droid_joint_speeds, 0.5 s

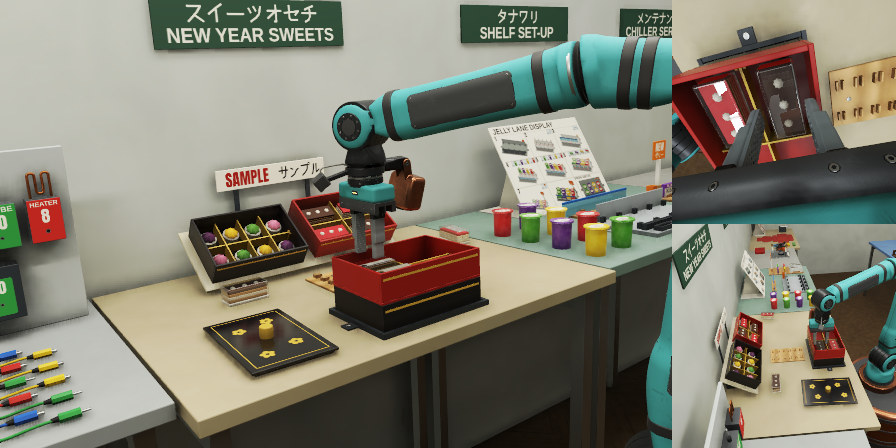R joints -44 -10 109 0 80 113, 417 347 962, 0 0 -100, 93 36 0, 44. Camera -618 602 1246, 96 -18 -22, -20 -98 -7

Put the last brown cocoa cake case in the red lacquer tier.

[-0.06, 0.29, -0.30, 0.00, 0.01, 0.06, 0.60]
